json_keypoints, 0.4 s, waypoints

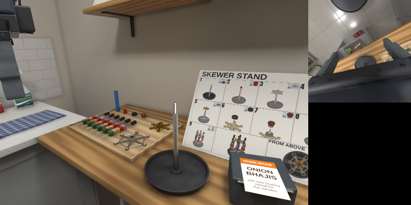R 397 31 1228, 0 0 -100, 0 100 0, 110. Base. Camera 408 -324 1272, 57 76 -30, 79 -61 -5
{"arm": {"points": [396.6, 30.8, 1347.7, 396.6, -34.2, 1227.8, 396.6, 95.8, 1227.7]}, "base": [0.0, 0.0, 0.000]}

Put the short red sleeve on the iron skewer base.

{"arm": {"points": [394.4, 29.3, 1348.2, 394.4, -35.8, 1228.2, 394.4, 94.2, 1228.1]}, "base": [7.7, 4.9, 0.008]}
